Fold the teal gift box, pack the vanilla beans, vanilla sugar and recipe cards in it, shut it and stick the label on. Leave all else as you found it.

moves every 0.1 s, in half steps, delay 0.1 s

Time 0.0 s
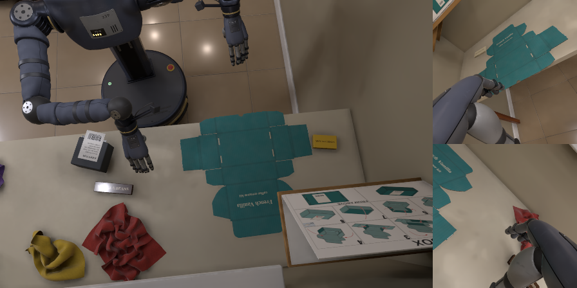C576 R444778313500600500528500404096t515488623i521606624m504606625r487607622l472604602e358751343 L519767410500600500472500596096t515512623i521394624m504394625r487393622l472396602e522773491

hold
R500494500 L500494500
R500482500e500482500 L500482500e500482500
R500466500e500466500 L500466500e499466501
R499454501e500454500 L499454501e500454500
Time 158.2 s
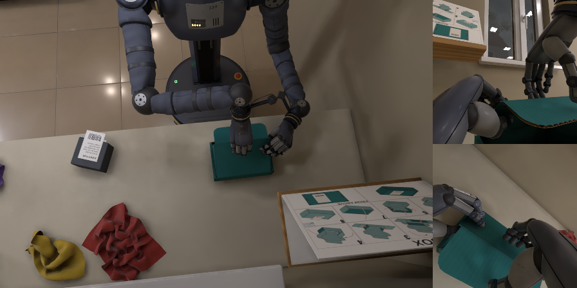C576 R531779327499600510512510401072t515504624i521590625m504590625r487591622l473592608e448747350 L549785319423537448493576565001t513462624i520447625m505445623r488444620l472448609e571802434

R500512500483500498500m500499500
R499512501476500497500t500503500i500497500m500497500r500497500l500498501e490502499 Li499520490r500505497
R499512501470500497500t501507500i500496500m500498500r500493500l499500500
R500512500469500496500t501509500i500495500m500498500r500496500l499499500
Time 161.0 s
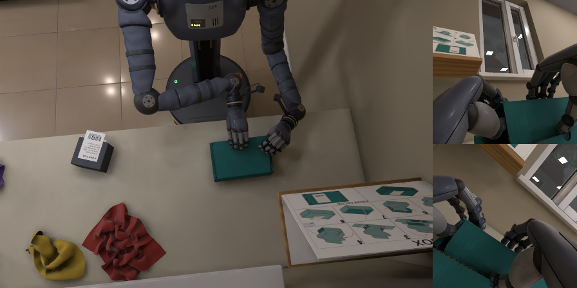C576 R531792327507582443510443419049t515515624i521578625m504579625r487577622l473578609e447756353 L548791322424526440495589545006t512465624i519444626m504443623r488442620l472447609e566803435

R501498501511498499500t499500500i500498500 L504498501t501507500i499489500m500492501r500492501l500490500e512498505
R501500501506500500500t499499500 L509496508t502507500i501489500m500490502r500492501l499489500e517496511
L515494513t503505500i502493500m500494502r500495501l500490500
Ri500497500 L523490519t504502500i502499500m500500501r500499501
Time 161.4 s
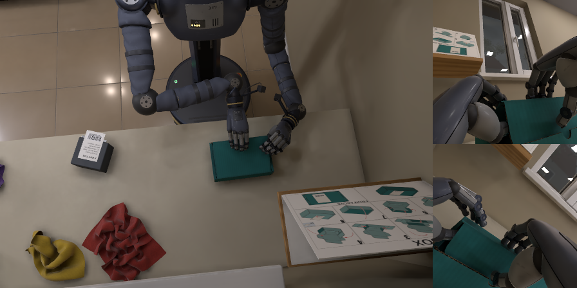C576 R531791327507586449511448415048t515516624i521578625m504579625r487577622l473578609e447755353 L550790323424526440495589545024t513473624i519434626m504434624r488434621l472436609e569803437

L531486523m500502501
R500502503504500501500i500497499 L537484528t502499500
R500504506511500502500 L540480531t502498500r499500500e512498522
R500508508520500502500m500499499 L541478532t500498500
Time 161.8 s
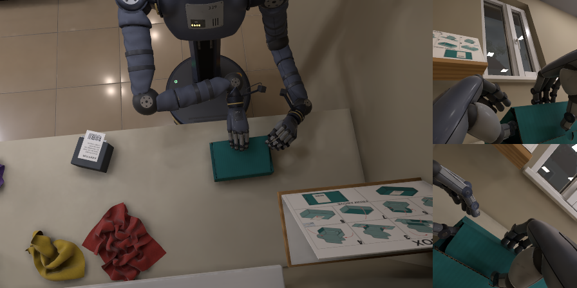C576 R531791327506587451511450414049t515515624i521578625m504580626r487577622l473578609e447755353 L556787328424526440495589545025t516474624i521434626m504435625r488434622l472432609e572802442

R499510510527500503500e494496497 L538472529t499498500
R498512511534500504500 L526476521
R496512510536500505500i500497500 L512488511
R498514509534500504500m500498500
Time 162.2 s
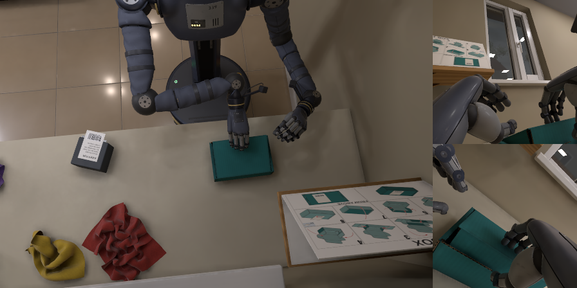C576 R531794330504595470512470405049t515515624i521577624m504581625r487576622l473578609e446755353 L563783334424526440495589545023t516472624i521434626m504435625r487434622l472432609e575801445

R498516509527500503500
R499518507517500502500
R499518504m500498500
R499514501i500500501
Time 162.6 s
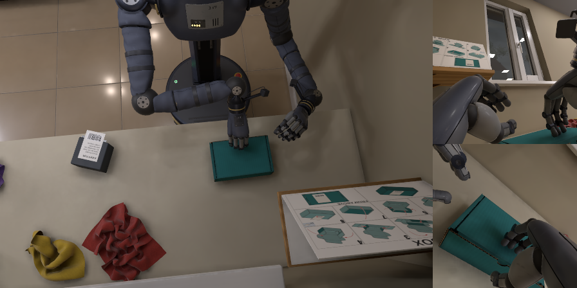C576 R530797332502599486512486402047t515515624i521576625m504580625r487576622l473578609e446757354 L563782334424526440495589545022t515472624i521434626m504435625r487434622l472432609e575801445

R500510500
R500498500m500499501
R500486500i501502500m500501500e500488494
R500468497m500501500e500480492
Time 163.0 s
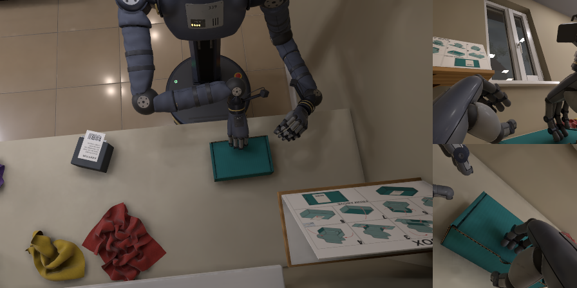C576 R530798333502599486512486402047t515515624i521576625m504578625r487576622l473578609e446756353 L563782334424526440495589545022t515472624i521434626m504435625r487434622l472432609e575801445

R499454499t500499500i500503500m500501500r500504500l500504500e501476490
R499458501
R500478500r500503500
hold
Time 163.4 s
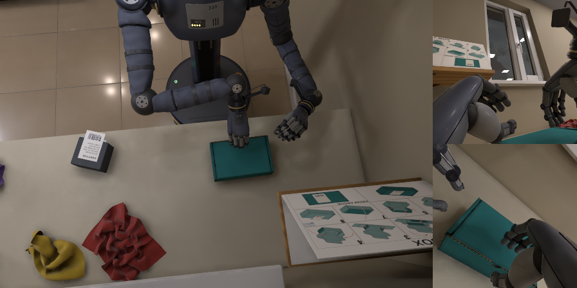C576 R530790333502599486512486402049t515515624i521579625m504579625r487580622l473581609e446753352 L563782334424526440495589545022t515472624i521434626m504435625r487434622l472432609e575801445

hold
Re499518507
R501498501e504552522
Re509576538
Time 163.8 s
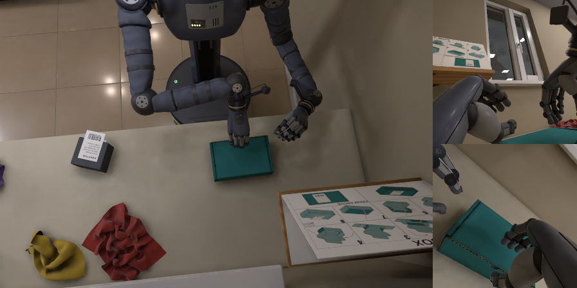C576 R530790332502599486512486402050t515515624i521579625m504579625r487580622l473582609e447758354 L563782334424526440495589545022t515472624i521434626m504435625r487434622l472432609e575801445

Re513582548
Re517578553
Re521572557
Re525566561
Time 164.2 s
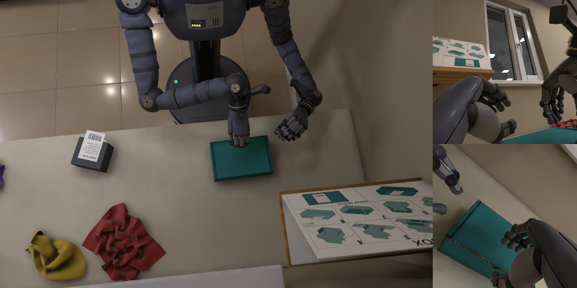C576 R530790332502599487513487402050t515515624i521579625m504579625r487580622l473582609e450774365 L563782334424526440495589545022t515472624i521434626m504435625r487434622l472432609e575801445

Re531562564
Re536556568
Re539550570
Re541542570
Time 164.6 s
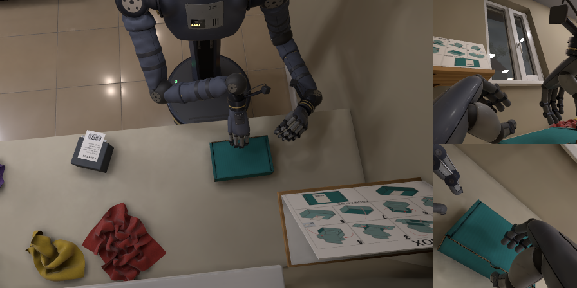C576 R530790332502599487512487402050t515515624i521579625m504579625r487580622l473582609e458786379 L563782334424526440495589545022t515472624i521434626m504435625r487434622l472432609e575801445

Re528526547
R500500500
R499500499
hold
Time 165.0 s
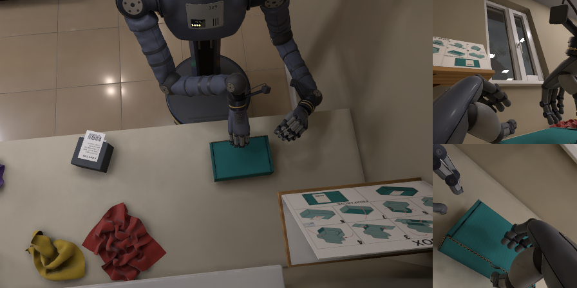C576 R530790333502599486512486402050t515515624i521579625m504579625r487580622l473582609e462789385 L563782334424526440495589545022t515472624i521434626m504435625r487434622l472432609e575801445

hold
hold
Re491494486
Re485490481
